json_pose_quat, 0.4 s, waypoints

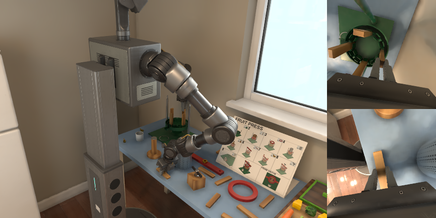R 155 -176 777, 5 38 -93, 99 -11 0, 23. L 604 97 945, 0 -1 -100, 100 -3 0, 11. Base. Camera -642 -1034 1667, 62 67 -40, 74 -68 1
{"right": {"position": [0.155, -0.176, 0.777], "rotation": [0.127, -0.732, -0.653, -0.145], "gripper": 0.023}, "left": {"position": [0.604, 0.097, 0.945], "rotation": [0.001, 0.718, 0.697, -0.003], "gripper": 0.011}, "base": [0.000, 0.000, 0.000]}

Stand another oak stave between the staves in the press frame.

{"right": {"position": [0.158, -0.175, 0.809], "rotation": [0.126, -0.732, -0.653, -0.145], "gripper": 0.000}, "left": {"position": [0.604, 0.098, 0.943], "rotation": [0.003, 0.718, 0.697, -0.007], "gripper": 0.027}}
